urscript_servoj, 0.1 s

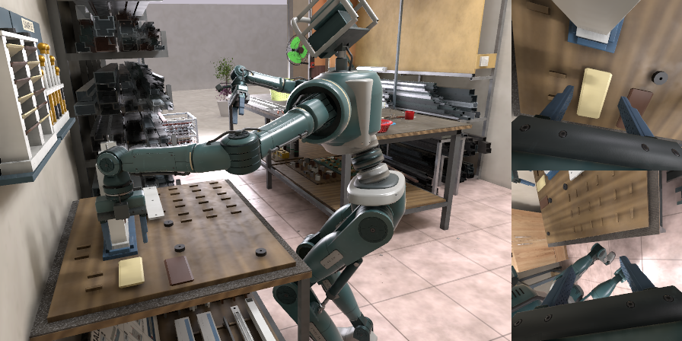R joints 88 43 -72 84 -58 91 2, 476 -134 284, -22 57 -79, 64 -53 -56, 74. L joints 56 73 -56 61 -99 88 119, 427 614 96, -1 -1 -100, -73 -68 1, 74. Torso joints 294. Base. Camera -220 1249 532, 39 -87 -30, -92 -40 -3
servoj([1.5308, 0.7491, -1.2545, 1.4742, -1.0154, 1.5913, 0.0266]) # right
rq_move(83) # right
servoj([0.9854, 1.2810, -0.9713, 1.0731, -1.7204, 1.5315, 2.0711]) # left
rq_move(83) # left
set_torso([0.294])
set_base([0.000, 0.000, 0.0000])

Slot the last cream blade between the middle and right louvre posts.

servoj([1.5296, 0.7488, -1.2550, 1.4734, -1.0155, 1.5910, 0.0255]) # right
servoj([0.9811, 1.2796, -0.9662, 1.0791, -1.7314, 1.5304, 2.0782]) # left
set_base([0.000, 0.000, 0.0001])
